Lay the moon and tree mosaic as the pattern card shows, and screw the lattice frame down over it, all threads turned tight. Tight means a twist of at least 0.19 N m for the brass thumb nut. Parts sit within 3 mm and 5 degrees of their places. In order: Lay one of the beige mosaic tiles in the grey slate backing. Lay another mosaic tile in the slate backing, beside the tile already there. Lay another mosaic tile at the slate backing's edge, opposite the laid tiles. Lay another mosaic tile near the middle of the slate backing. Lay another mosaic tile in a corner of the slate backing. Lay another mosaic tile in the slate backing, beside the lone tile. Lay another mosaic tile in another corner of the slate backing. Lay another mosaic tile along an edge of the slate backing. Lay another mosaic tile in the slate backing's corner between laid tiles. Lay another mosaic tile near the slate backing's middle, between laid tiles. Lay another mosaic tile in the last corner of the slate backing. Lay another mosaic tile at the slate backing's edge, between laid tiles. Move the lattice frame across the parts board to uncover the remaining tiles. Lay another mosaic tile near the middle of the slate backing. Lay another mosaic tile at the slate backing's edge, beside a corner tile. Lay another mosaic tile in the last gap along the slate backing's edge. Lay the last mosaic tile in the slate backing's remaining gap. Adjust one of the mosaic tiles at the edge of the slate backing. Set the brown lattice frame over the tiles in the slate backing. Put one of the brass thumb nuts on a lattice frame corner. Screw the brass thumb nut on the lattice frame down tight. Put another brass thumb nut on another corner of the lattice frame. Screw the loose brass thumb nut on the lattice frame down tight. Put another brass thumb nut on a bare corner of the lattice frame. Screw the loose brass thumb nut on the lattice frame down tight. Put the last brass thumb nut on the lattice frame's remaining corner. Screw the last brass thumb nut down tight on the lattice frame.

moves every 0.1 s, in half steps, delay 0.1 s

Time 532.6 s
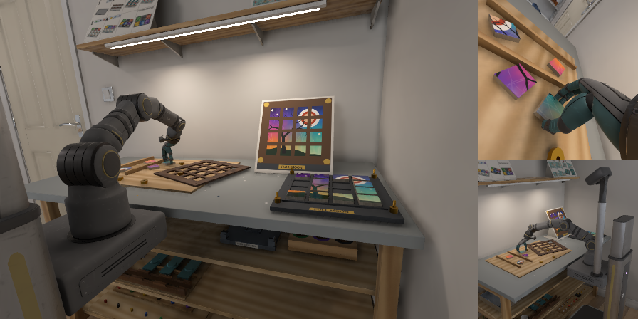C512 R412555539500600500436500577043t513511604i518567605m503567605e419492445

R553422458500524500500
R589440431500540500500
R611468412499550502500e504410416
R624492399500558500500
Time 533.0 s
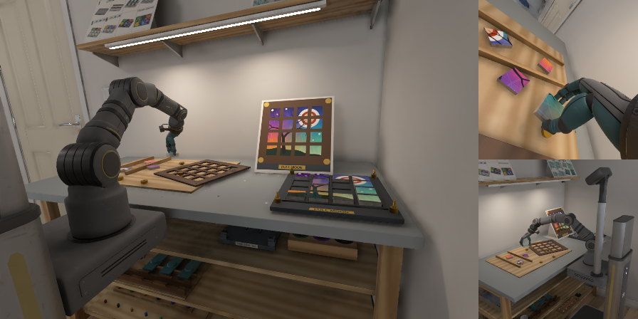C512 R425545529500600500452500588043t513511604i518566605m503567605e420478434

R629498396500560500500
R632500395498562499500
R631498396498562499500
R631500396498562499500
